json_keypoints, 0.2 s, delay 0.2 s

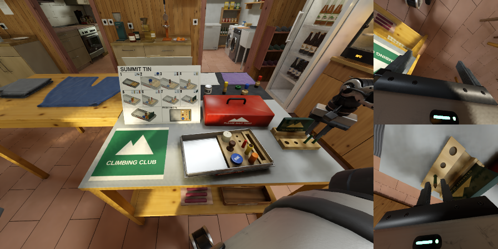R 223 -676 82, 0 0 -100, 93 37 0, 25. L 320 339 188, 0 0 -100, 0 100 0, 110. Base. Head -24 43. Camera 115 -34 474, 67 -30 -68, -41 -91 0
{"right": {"points": [223.2, -675.8, 201.6, 202.2, -684.0, 81.7, 243.8, -667.5, 81.6]}, "left": {"points": [320.1, 339.5, 307.8, 320.0, 404.5, 187.7, 320.1, 274.5, 187.8]}, "base": [0.0, 0.0, 0.000], "head": [-0.424, 0.750]}

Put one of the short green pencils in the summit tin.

{"right": {"points": [223.0, -676.2, 181.7, 202.2, -684.6, 61.7, 243.7, -668.0, 61.7]}, "left": {"points": [320.1, 339.7, 307.9, 320.0, 404.7, 187.8, 320.2, 274.7, 187.9]}}
